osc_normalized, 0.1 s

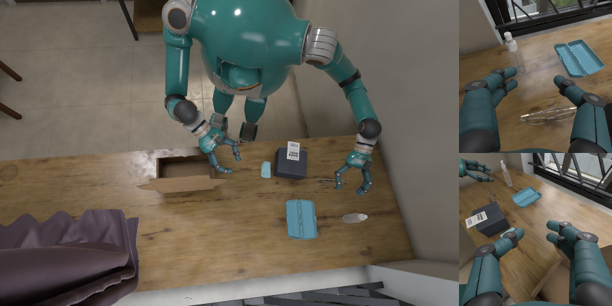R 460 71 585, 32 76 -57, 92 -39 0, 36, tips 0 -27 146, 12 26 147, -12 26 147. L 397 527 487, 84 6 -54, 2 -100 -9, 59, tips 0 39 146, 12 -38 147, -12 -37 147. Base. Camera 696 91 1354, -33 -5 -94, -28 96 5

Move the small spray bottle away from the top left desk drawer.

[0.000, 0.000, 0.000, 0.000, 0.000, 0.000, 0.44, 0.000, 0.000, 0.000, 0.000, 0.000, 0.000, 0.000, 0.000, 0.000, 0.027, 0.047, -0.003, -0.023, -0.051, 0.103, 0.05, 0.000, 0.000, 0.000, 0.000, 0.000, 0.000, 0.000, 0.000, 0.000, 0.000, 0.000, 0.000]
